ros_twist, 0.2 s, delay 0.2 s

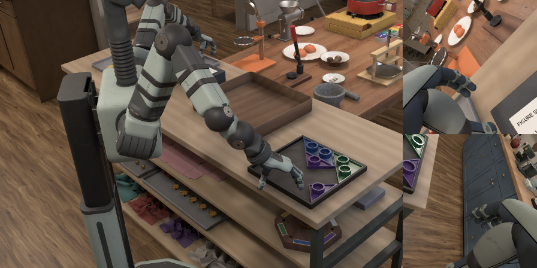R 433 -357 204, 0 0 -100, 100 0 0, 81, tips 13 -10 103, 18 89 104, 3 90 105, -11 90 102. L 350 732 120, 0 -1 -100, -78 -62 1, 49, tips 13 -8 104, 20 -70 105, 5 -70 105, -8 -34 55. Base. Camera 203 -1394 1039, 3 85 -53, 99 -9 -9

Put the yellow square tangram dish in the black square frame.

right_twist: {linear: {x: 0.000, y: 0.000, z: 0.000}, angular: {x: 0.00, y: 0.00, z: 0.00}}
right_gripper: {position: 0.081}
right_thumb: {thumb_x: 0.000, thumb_y: 0.000, thumb_z: 0.000}
right_index: {index_x: 0.000, index_y: 0.000, index_z: 0.000}
right_middle: {middle_x: 0.000, middle_y: 0.000, middle_z: 0.000}
right_ring: {ring_x: 0.000, ring_y: 0.000, ring_z: 0.000}
left_twist: {linear: {x: -0.009, y: 0.029, z: -0.001}, angular: {x: 0.01, y: 0.02, z: 0.04}}
left_gripper: {position: 0.049}
left_thumb: {thumb_x: 0.000, thumb_y: 0.000, thumb_z: 0.000}
left_index: {index_x: 0.000, index_y: 0.000, index_z: 0.000}
left_middle: {middle_x: 0.000, middle_y: 0.000, middle_z: 0.000}
left_ring: {ring_x: 0.000, ring_y: 0.000, ring_z: 0.000}
cmd_vel: {linear: {x: 0.000, y: 0.000}, angular: {z: 0.00}}
